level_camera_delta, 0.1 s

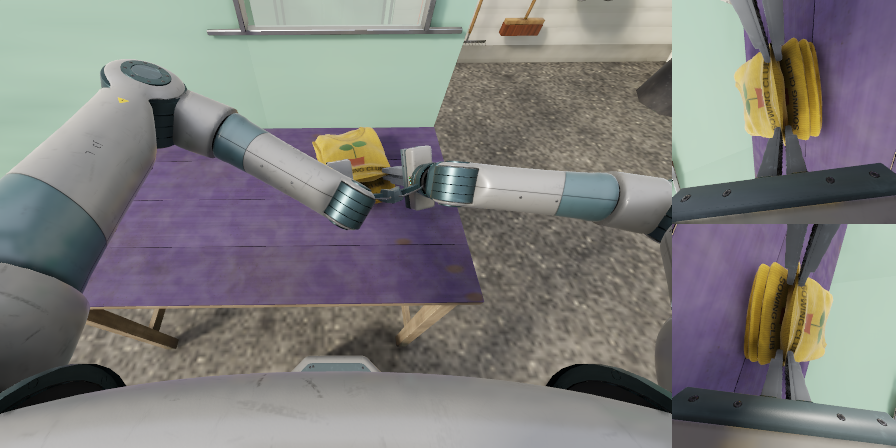R 136 564 505, -28 67 69, -16 -74 65, 6. L 2 563 473, -8 67 74, 16 74 -65, 6. Base. Head 0 58. Camera 651, 0 85 53, 100 0 0

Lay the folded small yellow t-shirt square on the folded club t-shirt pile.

R502501495498500499499 L501501495498500499499 B500500500
